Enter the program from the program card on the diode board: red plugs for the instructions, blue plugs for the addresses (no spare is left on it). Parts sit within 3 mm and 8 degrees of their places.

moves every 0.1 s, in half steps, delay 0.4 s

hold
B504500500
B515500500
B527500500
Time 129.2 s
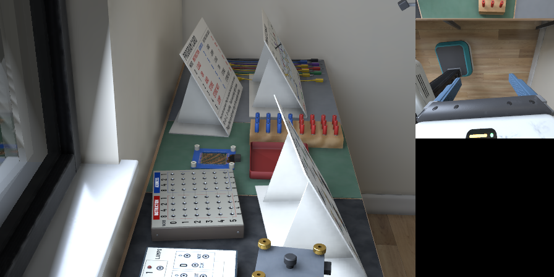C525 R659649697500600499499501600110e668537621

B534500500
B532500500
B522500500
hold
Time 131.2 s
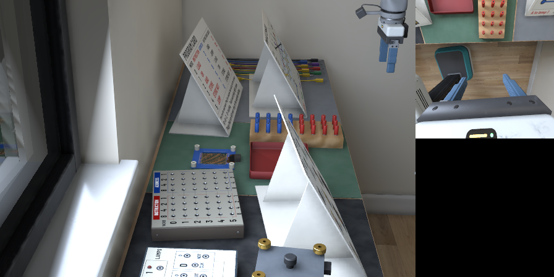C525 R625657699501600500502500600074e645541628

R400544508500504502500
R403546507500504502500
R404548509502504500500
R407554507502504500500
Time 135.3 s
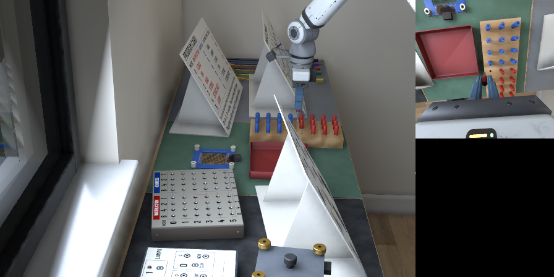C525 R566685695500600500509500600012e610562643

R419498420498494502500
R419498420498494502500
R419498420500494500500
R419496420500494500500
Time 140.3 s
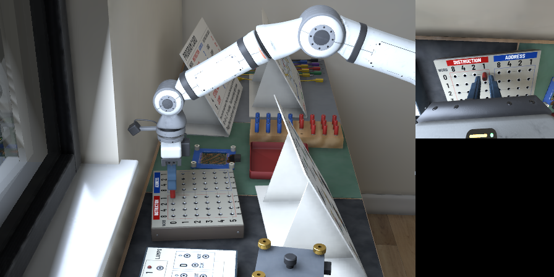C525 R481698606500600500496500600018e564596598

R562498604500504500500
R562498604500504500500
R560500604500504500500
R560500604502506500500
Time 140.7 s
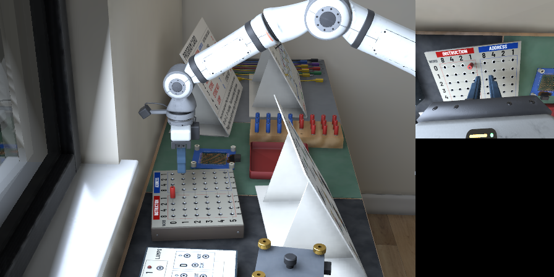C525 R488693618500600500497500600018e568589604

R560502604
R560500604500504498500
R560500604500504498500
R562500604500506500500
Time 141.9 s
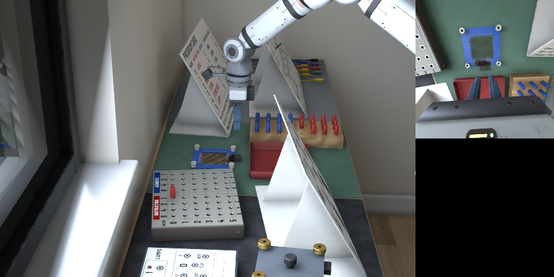C525 R527693684500600500507500600018e589580641

R523524541
R514520522502502500500
hold
hold
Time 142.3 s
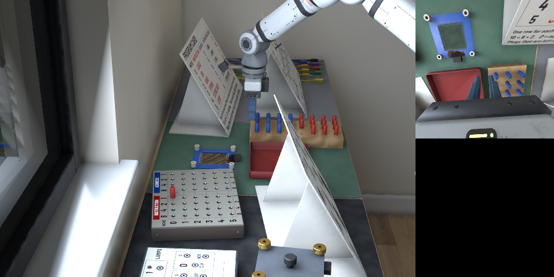C525 R537695701500600500510500600018e593583648

hold
hold
hold
R500510500
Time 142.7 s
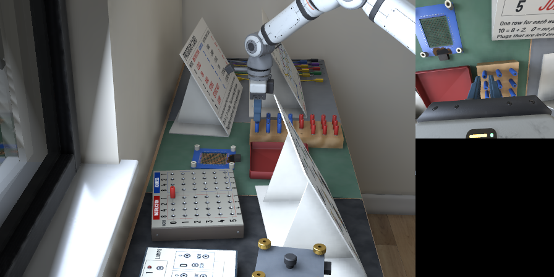C525 R540699706500600500511500599018e594587652

R500522500
R500530502
R500530502
R500528500
R500520500
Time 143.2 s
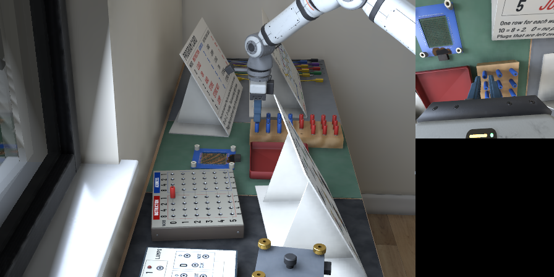C525 R540700706500600500511500599018e594587652

R500510500
hold
hold
R500500498500500500482
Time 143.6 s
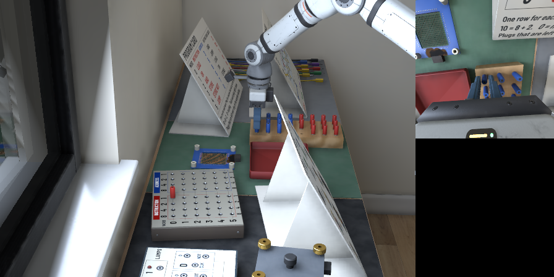C525 R540707706500600500511500599018e592591654

hold
hold
hold
hold
hold
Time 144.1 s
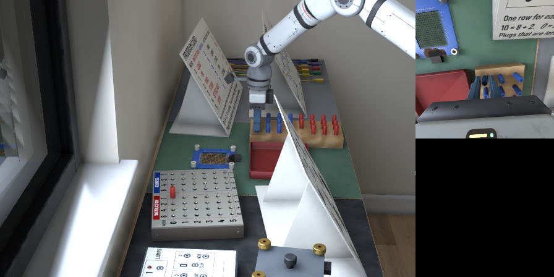C525 R540707706500600500511500599016e592591654

R500496500
R500476500
R500452500
R502426500
R498414496
R481420476498498500500
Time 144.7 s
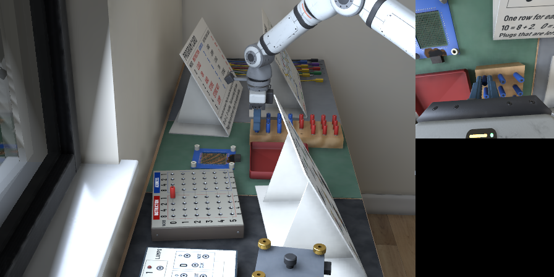C525 R540707706500600500511500599012e593590653

R461438451498496500500
R444462429500496500500
R435480418500496500500
R432492413500494500500
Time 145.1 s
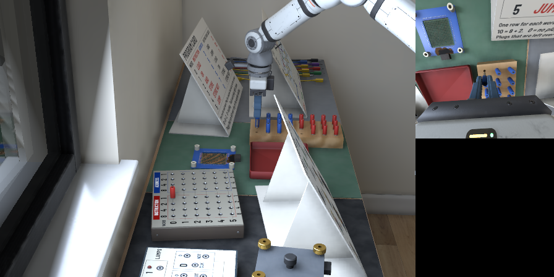C525 R540694706500600500511500599012e595584651

R432498413
R432498413500496500500
R432500411498494500500
R432500411
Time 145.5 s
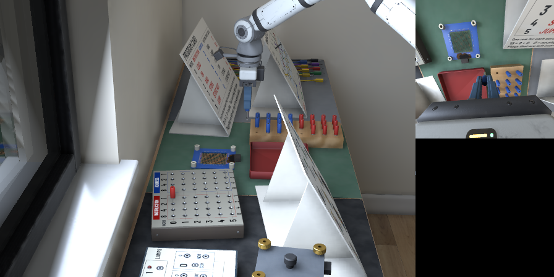C525 R530685694500600500508500600012e592578642

R432500413500496500500
R432498413500494500500
R432498411
R432498413500496502500
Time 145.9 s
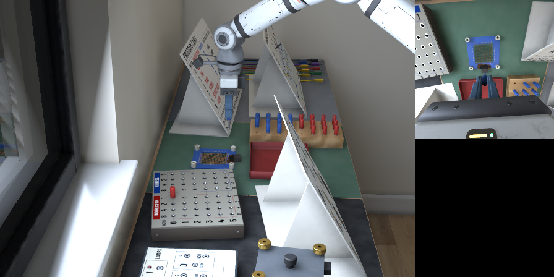C525 R514685674501600500504500600012e583580631

R432500413500496502500
R432500413500494502500
R434502414498494500500
R439506422
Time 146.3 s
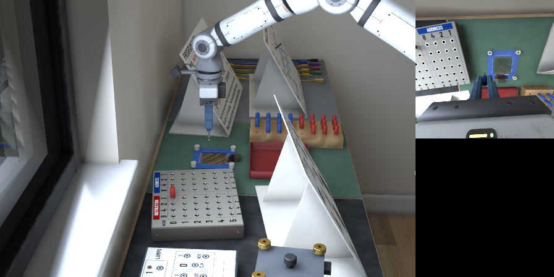C525 R500684656501600500501500600012e575584622

R449512434500496500500
R465516456
R479516473
R491510489
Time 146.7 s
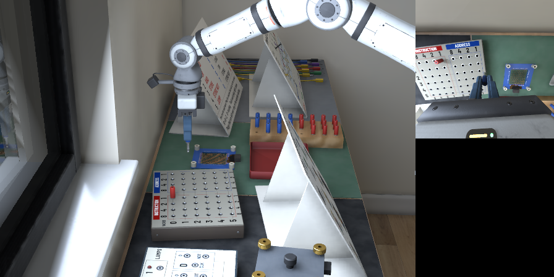C525 R486685639501600500497500600012e568593614

hold
hold
hold
hold
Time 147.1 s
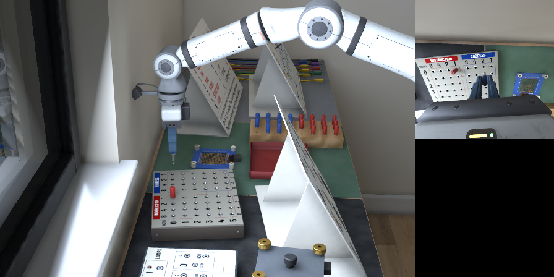C525 R479688630501600500496500600012e565599610

hold
R500524502
R500550502
R500556500
R500542500
